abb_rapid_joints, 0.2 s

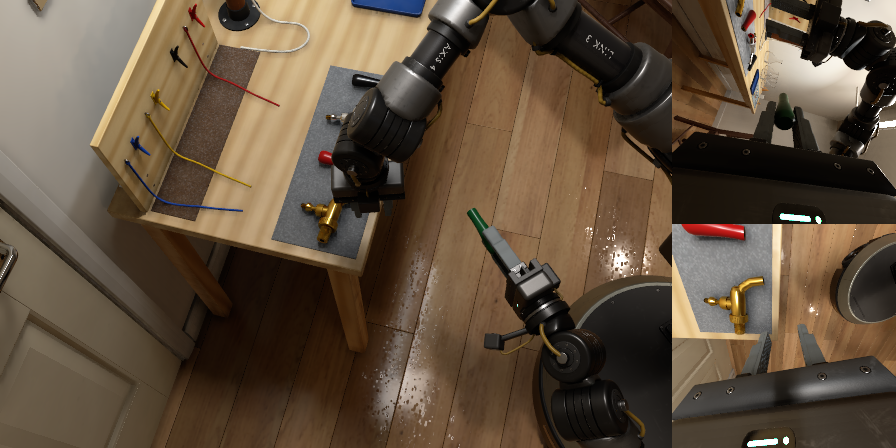R joints -37 136 22 101 -58 32 72, 487 -467 107, -2 3 -100, -88 48 4, 38. L joints 45 -11 -55 102 -39 -22 147, 370 -303 167, -1 -100 -3, 7 -3 100, 23. Torso joints 548. Camera 711 6 1231, -13 -39 -91, -87 48 -8
T_ROB_R: MoveAbsJ [-37.4,135.6,21.8,100.9,-58.0,31.6,71.6], vmax, fine, tool0;
T_ROB_R: g_MoveTo 38.2;
T_ROB_L: MoveAbsJ [44.9,-11.2,-55.1,102.5,-38.6,-21.6,147.2], vmax, fine, tool0;
T_ROB_L: g_MoveTo 23.5;
Set_torso [547.8];

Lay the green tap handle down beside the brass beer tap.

T_ROB_R: MoveAbsJ [-28.4,133.5,21.2,112.8,-60.0,30.6,67.6], vmax, fine, tool0;
T_ROB_L: MoveAbsJ [44.9,-11.2,-55.2,102.5,-38.6,-21.7,147.2], vmax, fine, tool0;
T_ROB_L: g_MoveTo 0.0;
